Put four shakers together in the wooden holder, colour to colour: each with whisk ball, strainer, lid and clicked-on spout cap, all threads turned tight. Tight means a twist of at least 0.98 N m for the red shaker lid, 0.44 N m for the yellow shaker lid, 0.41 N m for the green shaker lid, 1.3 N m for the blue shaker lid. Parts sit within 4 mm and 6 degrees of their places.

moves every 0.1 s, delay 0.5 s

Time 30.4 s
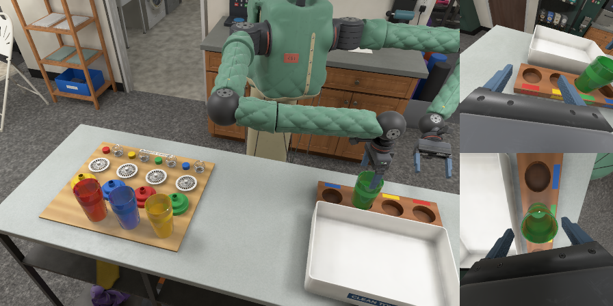C543 R619703442500600500505500600097e494647467 L687711451476534409403500525092e771650597

R447497492
R447498493
R445498492
R446498492e463502519
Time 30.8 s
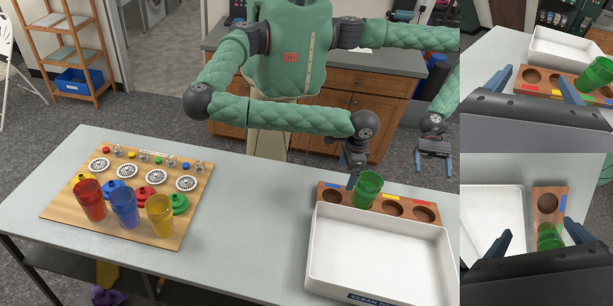C543 R596702439500600500505500600105e474646473 L687712451476534409403500525092e771650597

R447499493e467499519
R448498493
R448498493
R448497493
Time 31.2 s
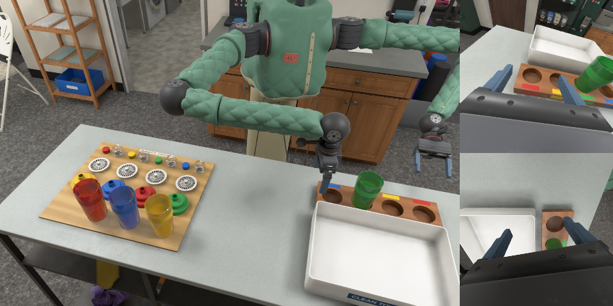C543 R573701435500600500505500600105e455647481 L687711451476534409403500525092e771650597

R446499492
R446499492
R446498493e475500522
R448498493e479499520
